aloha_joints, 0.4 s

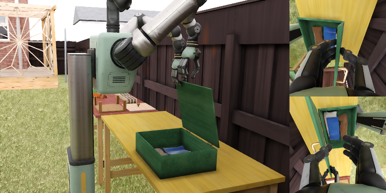R joints 136 16 -112 106 -69 44 -1, 447 -42 492, -8 0 -100, -100 0 8, 28, tips 0 -24 145, 23 22 146, 0 22 146, -23 22 146. L joints 132 31 -122 113 -68 24 -12, 505 166 425, 8 1 -100, 100 1 8, 4, tips 0 13 143, 23 -8 147, 0 -9 146, -23 -8 147. Torso joints 911. Base. Camera -236 -1306 634, 32 93 -18, 94 -33 1
[2.298, 0.550, -2.125, 1.976, -1.195, 0.422, -0.213, 0.03, 0.000, 0.013, 0.143, 0.023, -0.008, 0.147, 0.000, -0.009, 0.146, -0.023, -0.008, 0.147, 2.366, 0.278, -1.960, 1.851, -1.209, 0.770, -0.017, 0.23, 0.000, -0.024, 0.145, 0.023, 0.022, 0.146, 0.000, 0.022, 0.146, -0.023, 0.022, 0.146, 0.911, 0.000, 0.000, 0.000]

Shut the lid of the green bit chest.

[2.325, 0.608, -2.110, 2.148, -1.175, 0.353, -0.098, 0.00, 0.000, -0.002, 0.137, 0.023, 0.002, 0.142, 0.000, 0.000, 0.142, -0.023, 0.003, 0.141, 2.366, 0.276, -1.959, 1.851, -1.209, 0.769, -0.016, 0.23, 0.000, -0.023, 0.145, 0.023, 0.022, 0.146, 0.000, 0.022, 0.147, -0.023, 0.022, 0.146, 0.912, 0.000, 0.000, 0.000]
